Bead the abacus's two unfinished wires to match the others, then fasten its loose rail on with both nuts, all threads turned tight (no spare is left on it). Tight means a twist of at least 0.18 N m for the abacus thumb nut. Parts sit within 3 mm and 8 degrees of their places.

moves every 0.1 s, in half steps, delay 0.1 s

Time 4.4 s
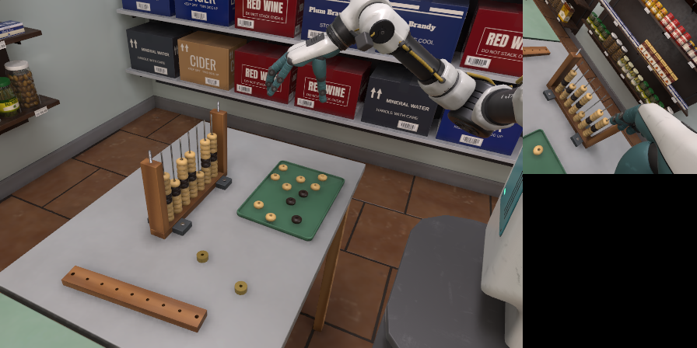C534 R525586459490599511401489501096t515488623i521606624m504606625r487607622l472604602e620584445

hold
R499512496t500511501i500489501m500488500r500488500l500491504
R499532494498500498500
R501564490497500496500t500514501i500487500m500488500r500489500l500493503
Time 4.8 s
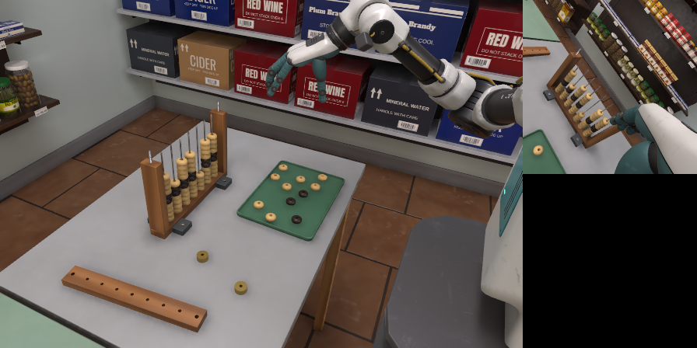C534 R525588459490599511401490501090t515494624i521599626m504600625r488600622l472599605e621585444

R502590490495500495500t500512500i500489500m500488500r500489500l501493503
R504608487495500495500t500512500i500488500m500488500r500488500l501482503
R504614487495500495500t500512500i500488500m500488500r500488500l500481502
R504616487495500495500t500511500i500488500m500488500r500488500
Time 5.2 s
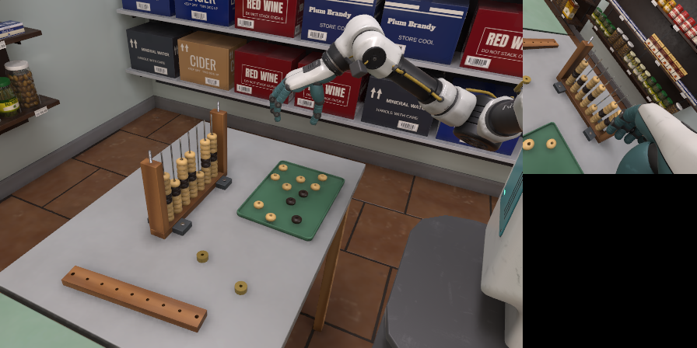C534 R525602458493599508400492502063t515507624i521586625m504586625r488587622l473588609e623591440

R504616487495500495500t500510500i500488500m500488500r500488500
R504616487495500495500t500509500i500495500m500495500r500495500l500496500
R504618487495500495500t500502500i500496500m500495500r500495500
R502614490495500495500t500503500i500498500r500497500
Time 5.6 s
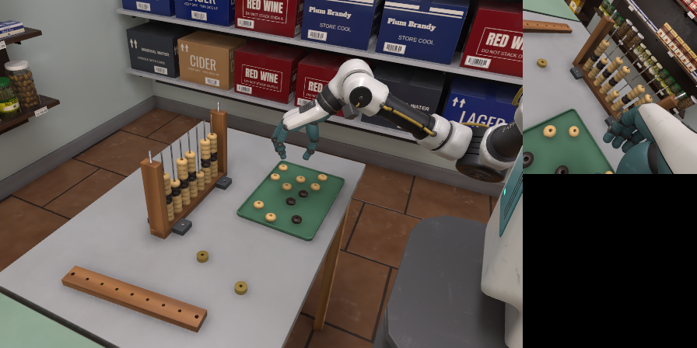C534 R527626456496600504400496502037t515520625i521572625m504573625r488574622l472575609e623604428

R501604492495500495500t500503499i500497499m500498499
R501580494495500495500t501514497i500492498m500496499
R500556498t500504500i500498500m500499500
R500526498t501508499i500496500m500497500
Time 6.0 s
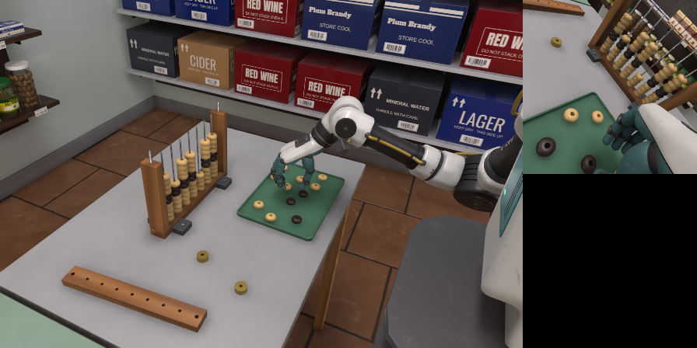C534 R527646454500600500400500502028t515526624i521568624m504570625r488571622l472573609e620613418

Rt499494501i500504501m500501500
hold
hold
hold
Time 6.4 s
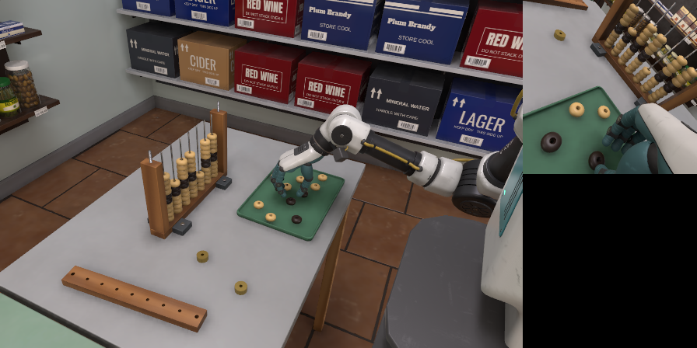C534 R527650454500600500400500502028t515525624i521569625m504569625r488571622l472573609e619615416

R500506500
R500516500500500502500
R500524500
R500522498
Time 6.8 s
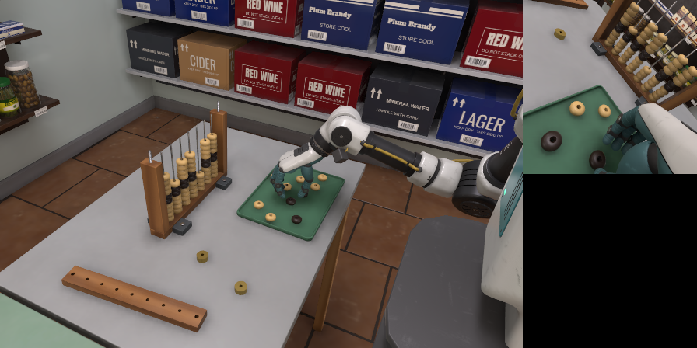C534 R527651455500600500400500502030t515524624i521569625m504569625r488571622l472573609e619615416

R500514498
hold
hold
hold
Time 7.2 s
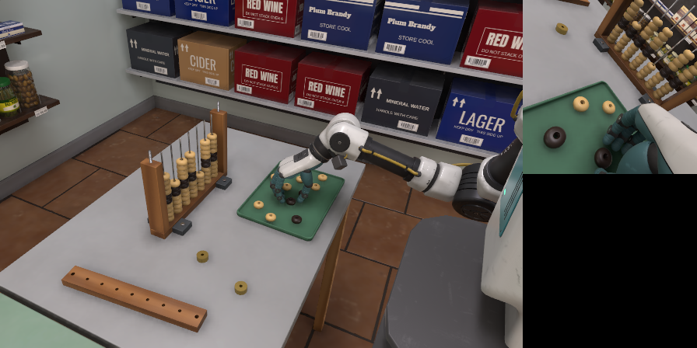C534 R527655455499600500400499502030t515524624i521569625m504569625r488571622l472573609e619616414

R500498498
R500502498
R500504498
R500506498
R500506498
R500496498
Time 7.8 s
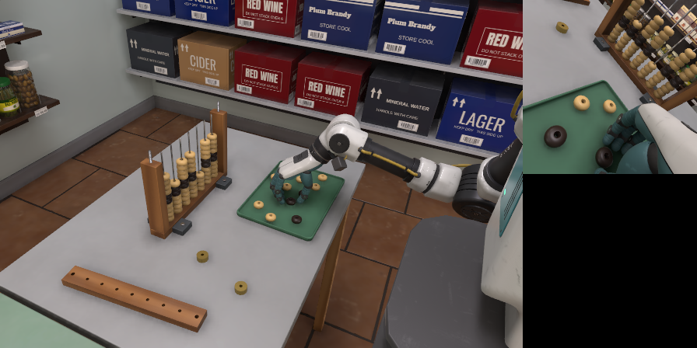C534 R527656455499600500400499502030t515524624i521569625m504569625r488571622l472573609e619616414

hold
Rt501499501
hold
hold
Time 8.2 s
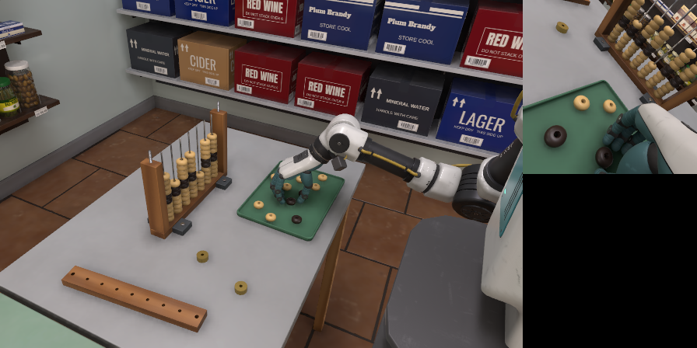C534 R527656455499600500400499502031t515524624i521569625m504569625r488571622l472573609e619616414

hold
R499498496498500502500
Rt500506499i500495500m500495500r500495500l500495500
Ri500490500m500490500
Rt500506500i500495500m500496501r500494500l500495500
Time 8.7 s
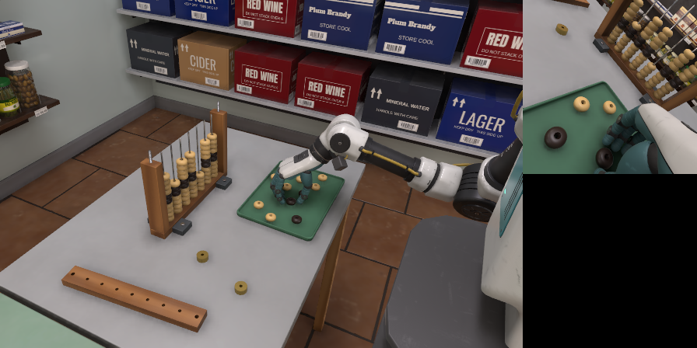C534 R527656454498600499400498502022t515527624i521565625m504565625r488567622l472569609e619616414

Rt500504500i500495500m500496500r500494500l501495500
Rt500503499i500499499m500501499r500493500l501493500
Rt501507498i500496499m500499499
Rt501511497i500494498m500498499
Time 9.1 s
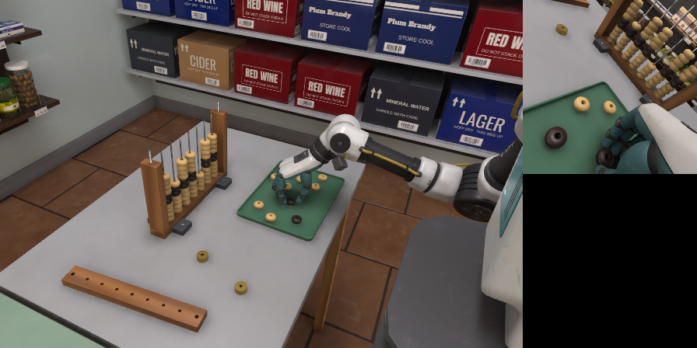C534 R527656454498600499400498502020t515528624i521563626m504563625r488560622l473563609e619616414

Rt501510497
Ri499493498m500497499r500499500l500498500
Rt501509498i499492498m500496499
Rr500499500
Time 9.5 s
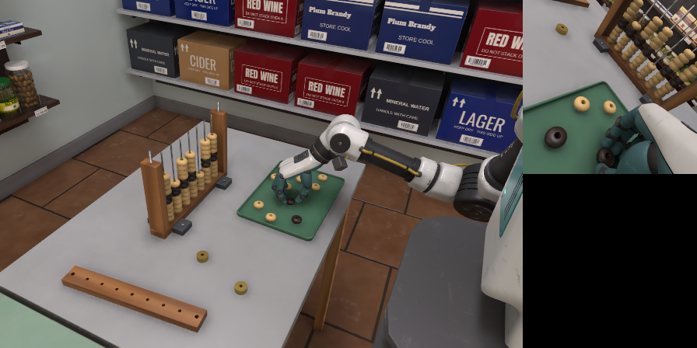C534 R527656454498600499400498502018t515530624i521563625m504563625r488558622l473560609e619616414

hold
hold
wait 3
R502498498
Rt501507498i500496499m500499500
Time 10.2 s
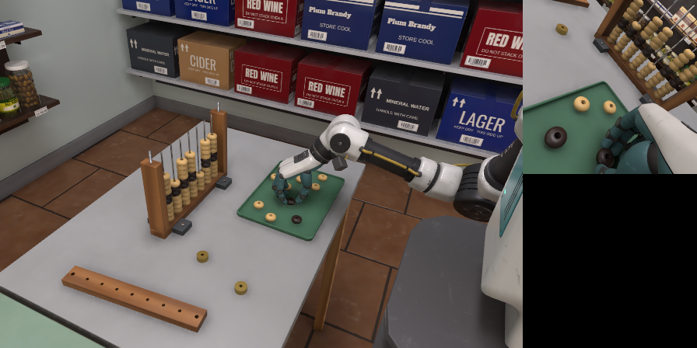C534 R527656454498600499400498502018t515529624i521562625m504562625r488558622l473559609e619616414

hold
hold
R500484498
R498466498
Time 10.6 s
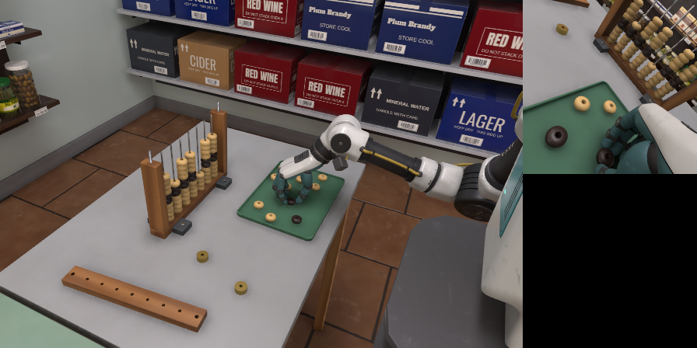C534 R528655454498600499400498502019t515529624i521563626m504563625r488558622l473559609e620616414

R492436501500498498500
R480414501
R462400502
R446400502
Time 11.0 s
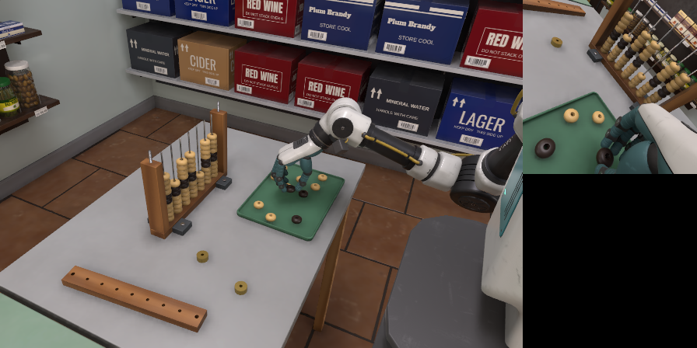C534 R524641455499600499400499501019t515529624i521563626m504563625r488558622l473559609e616613420

R436400503
R432402504
R432402504
R432404504502500500500
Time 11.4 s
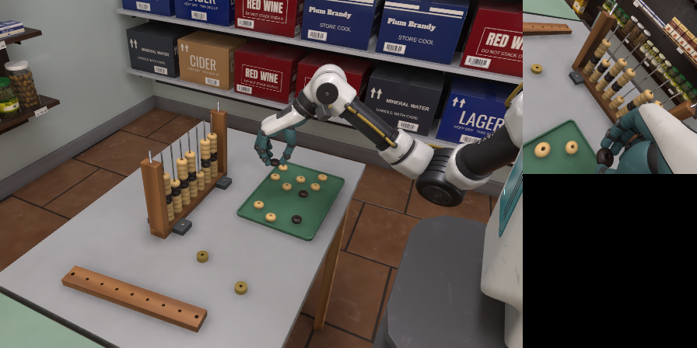C534 R512623456499600499400499501019t515529624i521563626m504563625r488558622l473559609e596611421

R432404504
R428408505
R418418504
R408430506
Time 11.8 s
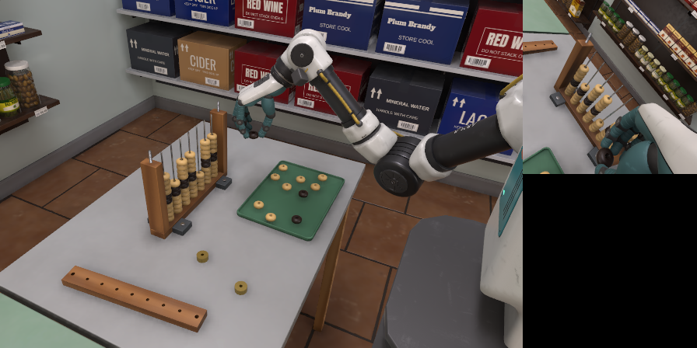C534 R500608457499600500400499501019t515529624i521563626m504563625r488558622l473559609e579606421

R400448505
R396462507t501508498i499494498m501498499
R396482505t501509498i499493498
R404496506t501510498m500497499
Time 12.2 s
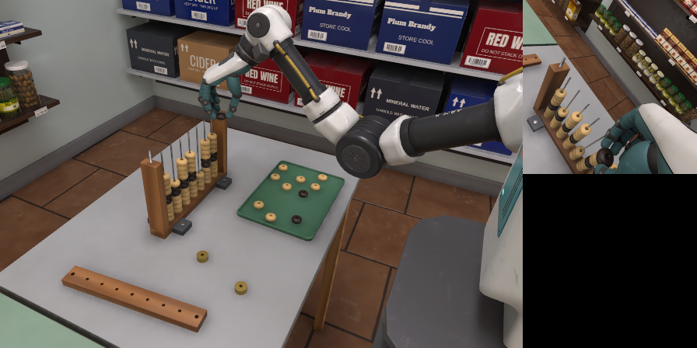C534 R480599459500600499400500501019t515529624i521563626m504563625r488558622l473559609e557593417

R432512504
R464522501
R488520500
Rt501506498i500495498m500498499
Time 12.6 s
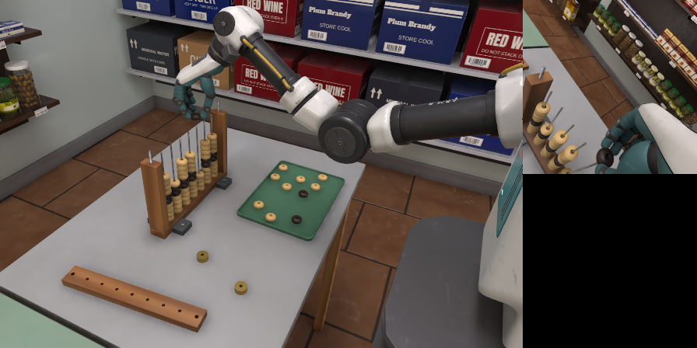C534 R468602460500600499400500501018t515529624i521563626m504563625r488558622l473559609e547584414

hold
R502498498500500500500
Ri500495499
R502496498
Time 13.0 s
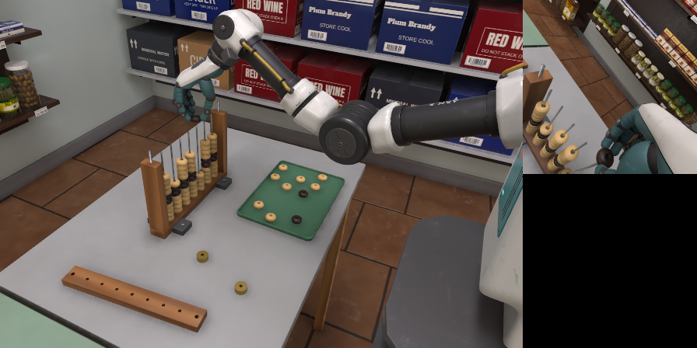C534 R468602460500600500400500501019t515529624i521563625m504562625r488558622l473559609e547584414

R502500500
R504510501
R504518501
R502522500
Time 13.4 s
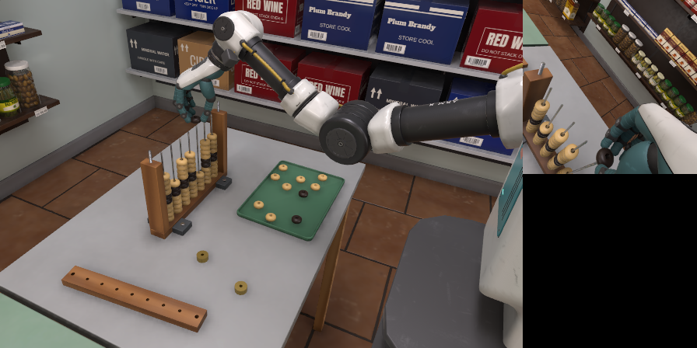C534 R468604461500600499400500501019t515529624i521563625m504562625r488558622l473559609e547584414

R500520498
R500522498
R501530496
R501546496
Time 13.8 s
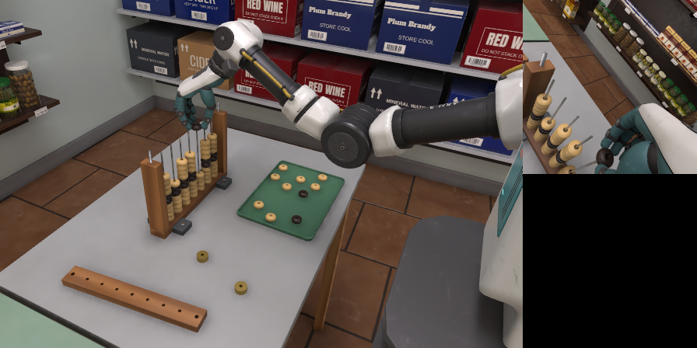C534 R468609461500600499400500501019t515529624i521563625m504562625r488558622l473559609e548586414

R501562496
R502570498
R502566498t499500500i500501500m500501500r500501500l500501500
R502550498t499494502i500506501m500503501r500507500l500507500
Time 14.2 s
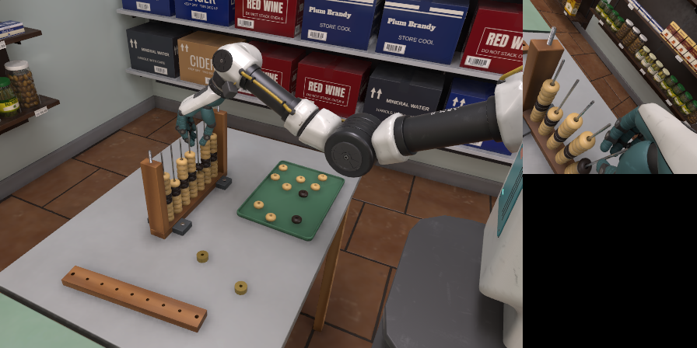C534 R468621461500600499400500501010t516535622i521558624m504561624r488558622l473559609e550590413

R501530496t499490502i500511501m500509501r500512500l500509500
Rr500511500l500509500
Rl500507500
Rt500498500l500505500
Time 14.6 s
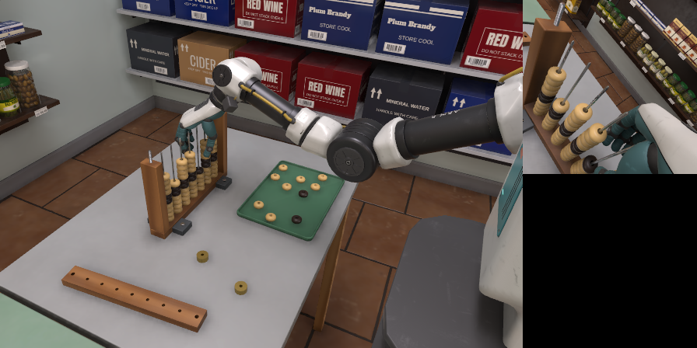C534 R468627461500600499400500501029t515525624i521569625m504570625r488570622l473570609e551592412

hold
Rt500499500
hold
hold
R502494498
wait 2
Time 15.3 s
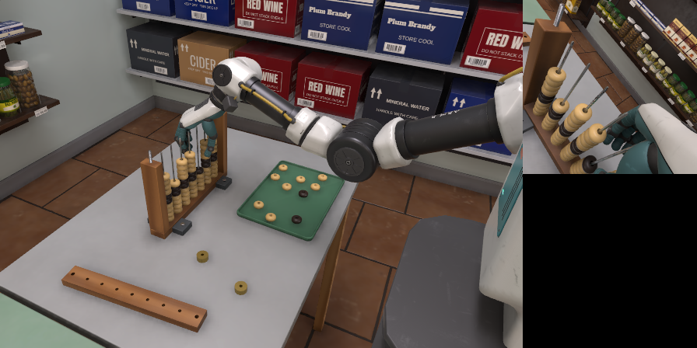C534 R468627461500600500400500501031t515524624i521570625m504570625r488570622l473572609e551592412

hold
R502480498
R502460498
R502430498502500500500
R501410496
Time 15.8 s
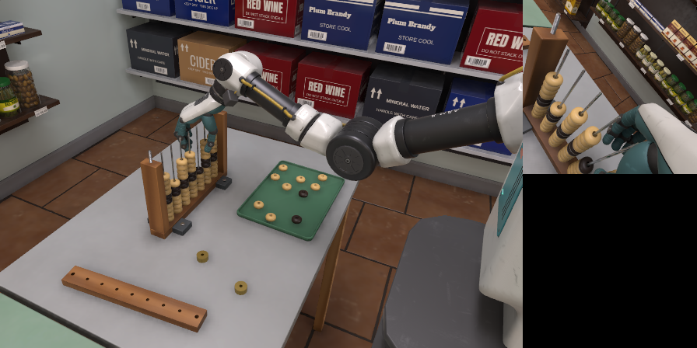C534 R468622461500600500400500501031t515524624i521570625m504570625r488570622l473572609e551592412

R501390496
R507388493
R534408485
R567440472
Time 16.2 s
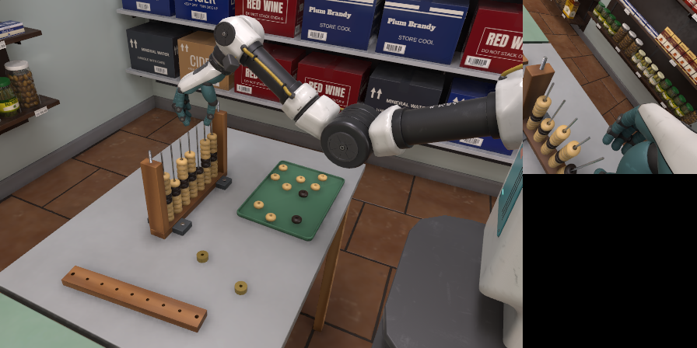C534 R470601460499600501400499501031t515524624i521570625m504570625r488570622l473572609e548586414

R593482462
R605508458
R607532456
R601546459498502498500
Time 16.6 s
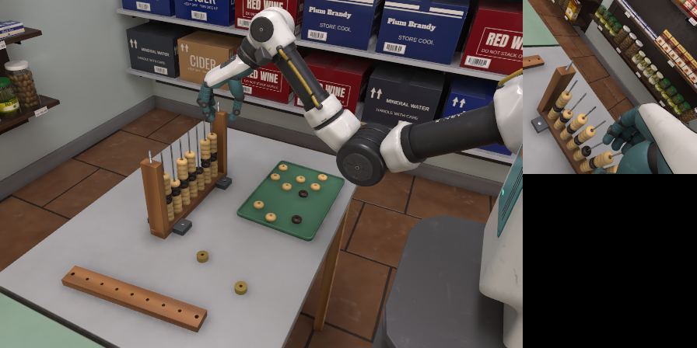C534 R486600454499600501400499501031t515524624i521570625m504570625r488570622l473572609e557596415

R593560460
R589570463
R584576463
R582580466
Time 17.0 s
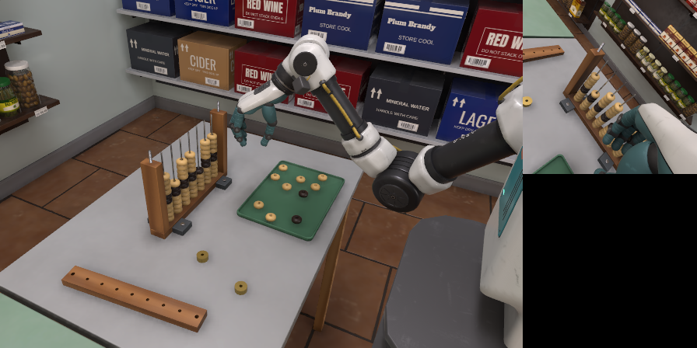C534 R506614446500600500400500502031t515524624i521570625m504570625r488570622l473572609e583613413

R580580466
R578578468
R578580468
R572582469
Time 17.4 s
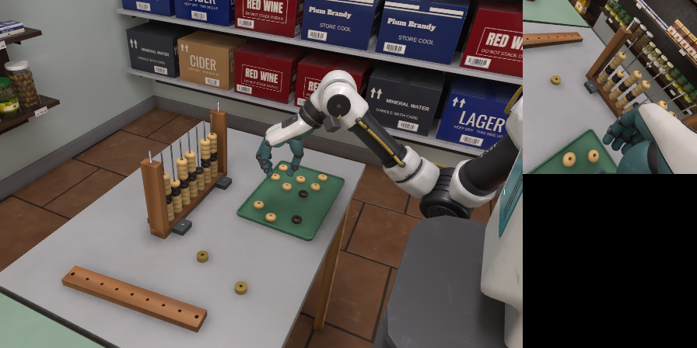C534 R520627441500600500400500502031t515524624i521570625m504570625r488570622l473572609e602618412

R557588475
R540590482
R521576491
R507554495
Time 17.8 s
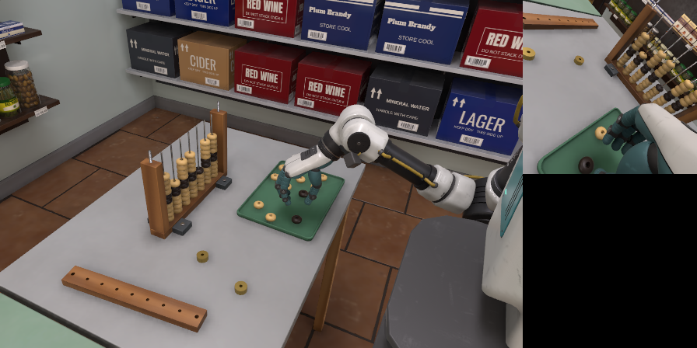C534 R530645437500600500400500502031t515524624i521570625m504570625r488570622l473572609e622619407

R500526498502502500500
hold
hold
hold
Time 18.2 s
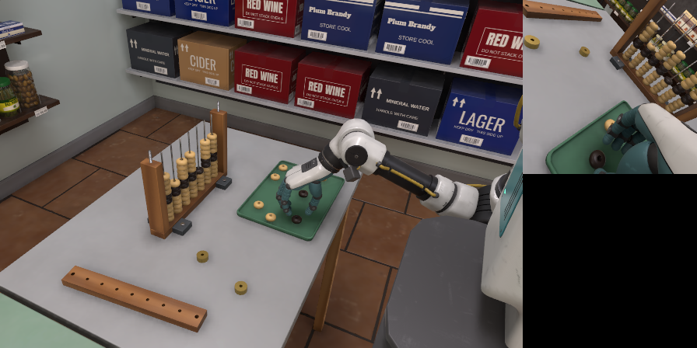C534 R530650437500600500400500503031t515524624i521570625m504570625r488570622l473572609e623621403

hold
hold
R498498498
R496498499
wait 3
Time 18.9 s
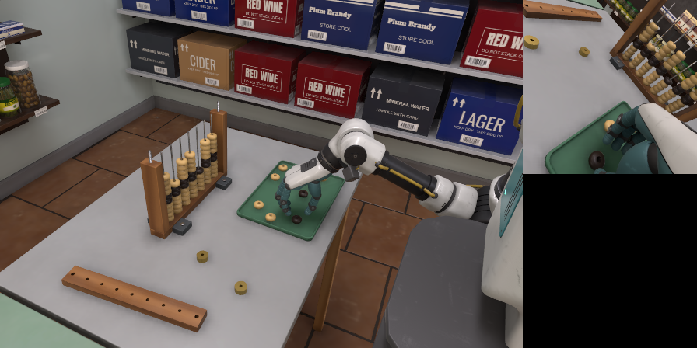C534 R530650437500600500400500503031t515524624i521570625m504570625r488570622l473572609e622621402

R500510500
R500520500500498502500
R500528498
R500526498
R500518498
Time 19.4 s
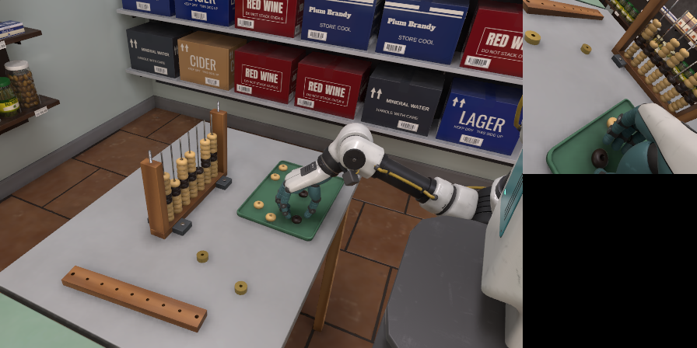C534 R530654437499600500400499502031t515524624i521570625m504570625r488570622l473572609e623622401

hold
hold
Rt500510500i500495500m500495500r500494500l500490500
hold
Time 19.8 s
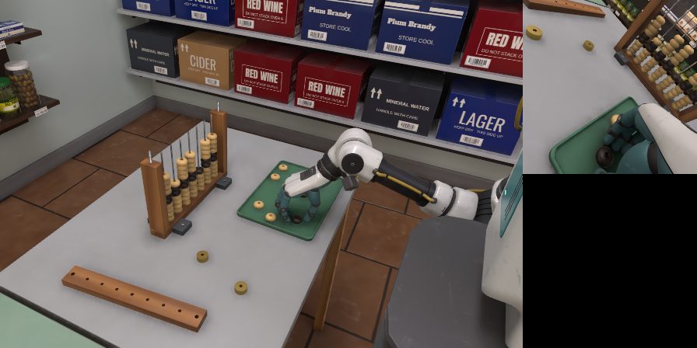C534 R530656437499600500400499502029t515525624i521569625m504569626r488569622l472570609e623622400

Rt500505500i500495500m500494500r500494500l500495500
Ri500499500m500494500r500494500l500497500
Rt501501500m500499500r500495500l500498500
Rt501507498i500497499
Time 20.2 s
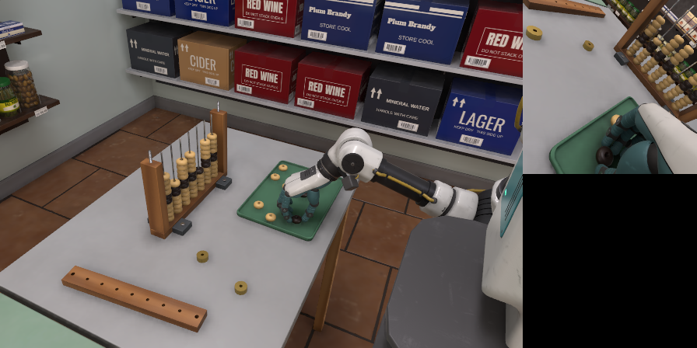C534 R530656437499600500400499502020t515529625i521566626m504563626r488562622l472563609e623622400

Rt501511497i500495499m501500499
Rt501513496i500493498m501498498
Rt501511497m500497498
hold
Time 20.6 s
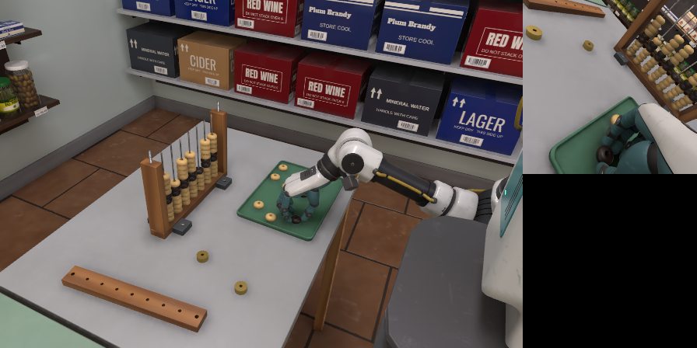C534 R530656437499600500400499502018t515532624i521566626m504564625r488560622l472562609e623622400

Rm500497499
hold
hold
R498482498
R496462499
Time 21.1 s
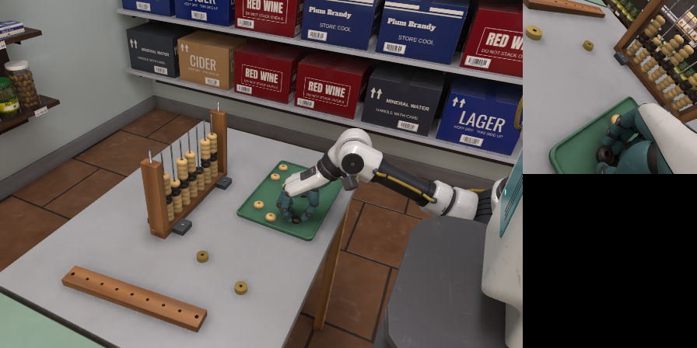C534 R530656437499600500400499502018t515531624i521566625m504564625r488560622l472562609e623622400

R488432502500500500500
R477414507500500498500
R456402515
R436402522
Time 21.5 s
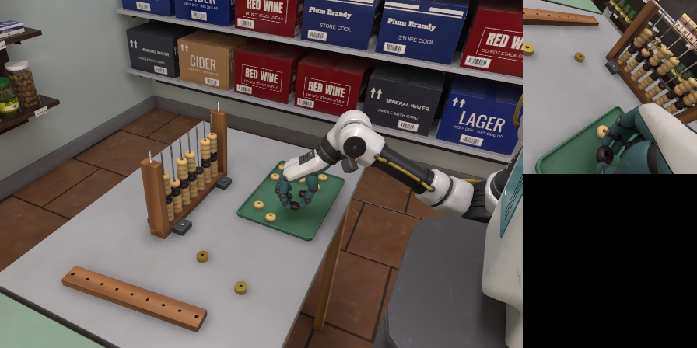C534 R528643438500600500400500502018t515531624i522566625m504564625r488560622l472562609e621620405

R427406525
R425408527
R425410527
R425410527
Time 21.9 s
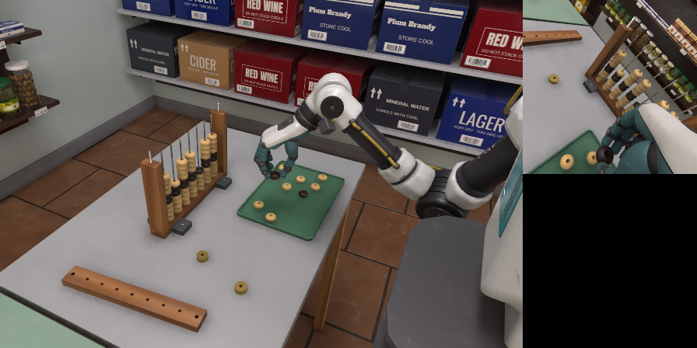C534 R514626443500600500400500502018t515531624i522566625m504564625r488560622l472562609e600618411

R425408527
R425412527
R419418528
R412428531
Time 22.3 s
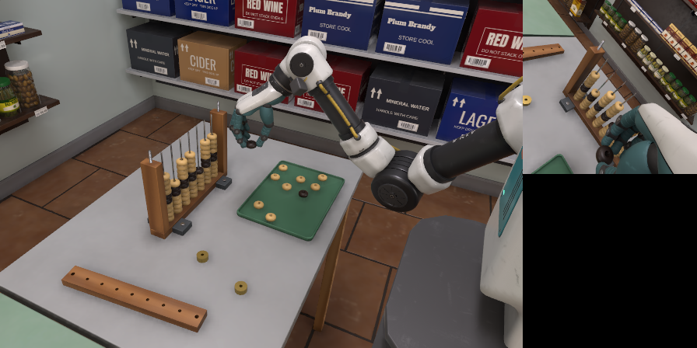C534 R499609449500600500400500502018t515531624i522566625m504564625r488560622l472562609e576610414

R404442534
R398456537
R400474537
R408492534
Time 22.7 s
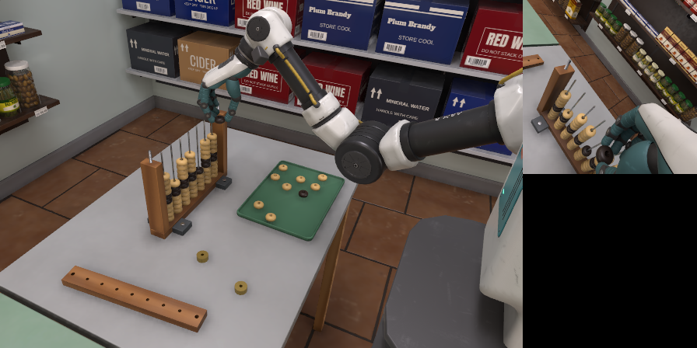C534 R480599456501600499400501502018t515531624i522566625m504564625r488560622l472562609e556595415

R435510524
R462522514
R486520504
hold
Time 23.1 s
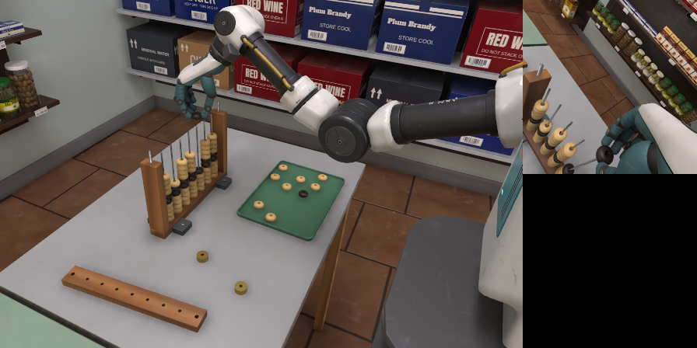C534 R468602461501600500400501502018t515531624i522566625m504564625r488560622l472562609e547584415

hold
hold
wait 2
R503498495
Rt502510498i499492498m500498500
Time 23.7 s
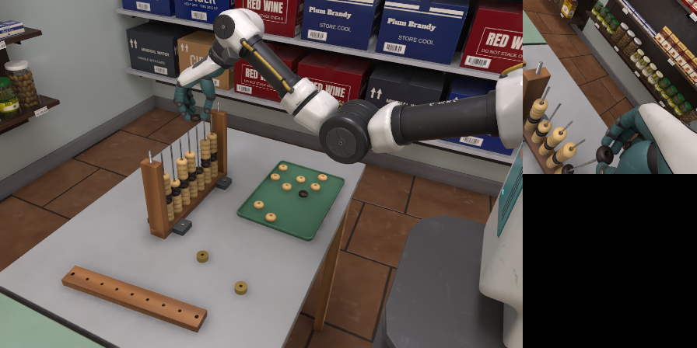C534 R468602461500600500400500502018t515531624i522566625m504564625r488560622l472562609e547584414

hold
hold
hold
R502504498
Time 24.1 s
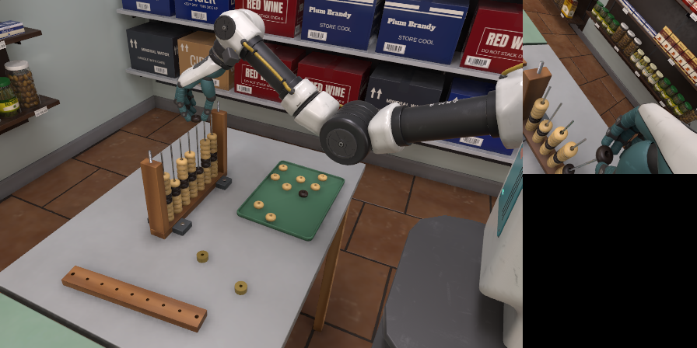C534 R469602461500600500400500503018t515532624i521566626m504564625r488560622l472562609e547585414

R502514500
R502520500
R502520500
R500520498
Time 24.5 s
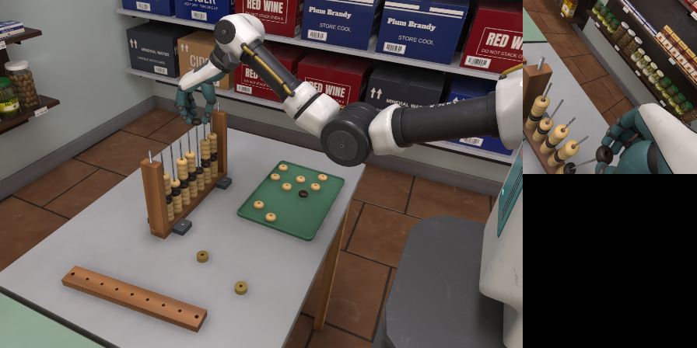C534 R469606461500600500400500503018t515532624i521566626m504564625r488560622l472562609e548586414

R501526496
R501540496
R501556496
R501566496
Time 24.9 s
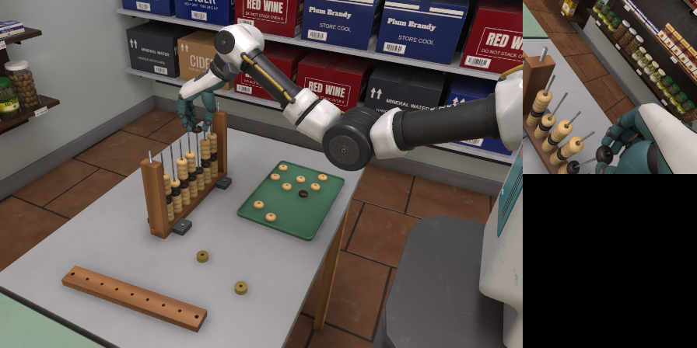C534 R469611461500600500400500503018t515532624i521566626m504564625r488560622l472562609e549588414

R501568496t501508498i500494499m500499500
R502556498t500503500i500498500
R502540498t500499500i500501500m500501500r500501500l500501500
R500518498t500497500i500503500m500503500r500504500l500504500
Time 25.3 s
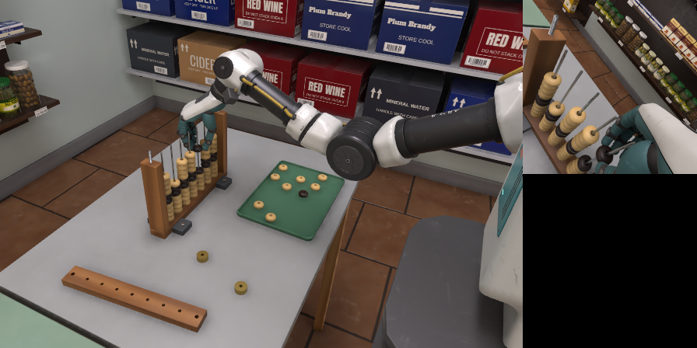C534 R469625461500600500400500502019t515531625i521567626m504564626r488560622l472562609e552592412

R501506496500500500500t500495500i500505500m500505500r500506500l500506500
Rt500493500i500505500m500506500r500509500l500509500
R502496498t500495500i500501500m500503500r500507500
hold
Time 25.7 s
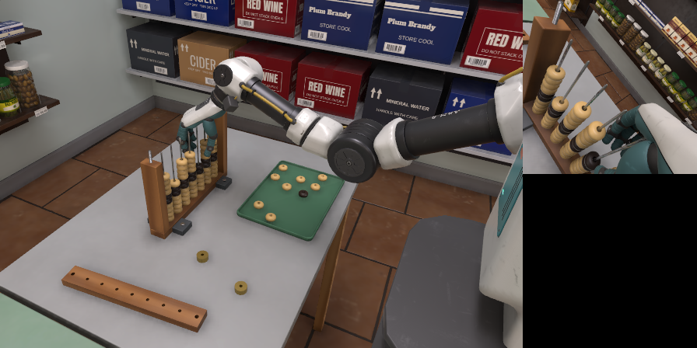C534 R469627461500600500400500502029t515526625i521571626m504569626r488566622l472568609e552593412

R502486498
R502470498
R500442498
R500412498
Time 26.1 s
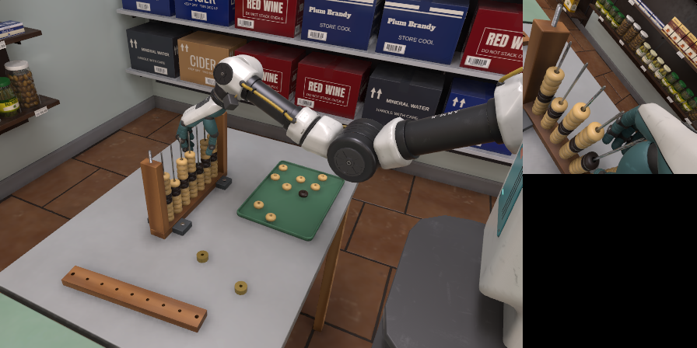C534 R469624461500600500400500502031t515524625i521570626m504570626r488570622l472572609e551592412

R501388496
R505376495
R527394490500504500500
R562434479500508500500
